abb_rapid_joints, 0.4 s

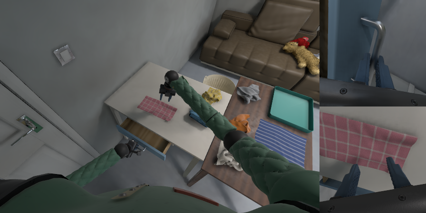R joints 36 11 -48 78 -139 91 42, 792 35 890, -3 16 -99, 2 -99 -16, 51. L joints -11 37 -36 104 12 -43 109, 488 216 685, 46 -23 -86, -77 38 -52, 12. Torso joints 939. Base. Head 6 53. Camera 136 10 1689, 59 6 -81, 10 -100 0
T_ROB_R: MoveAbsJ [36.5,11.4,-47.7,78.5,-138.5,91.5,41.8], vmax, fine, tool0;
T_ROB_R: g_MoveTo 50.5;
T_ROB_L: MoveAbsJ [-10.7,36.9,-36.4,104.3,12.3,-42.9,108.7], vmax, fine, tool0;
T_ROB_L: g_MoveTo 11.9;
Set_torso [938.6];
Set_base [0.0,0.0,0.0];
Set_head [5.6,53.2];

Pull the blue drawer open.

T_ROB_R: MoveAbsJ [36.5,11.4,-47.7,78.4,-138.5,91.5,41.8], vmax, fine, tool0;
T_ROB_L: MoveAbsJ [-15.4,40.7,-35.8,108.0,12.7,-45.2,110.1], vmax, fine, tool0;
T_ROB_L: g_MoveTo 0.0;
Set_base [-0.1,-0.1,0.0];
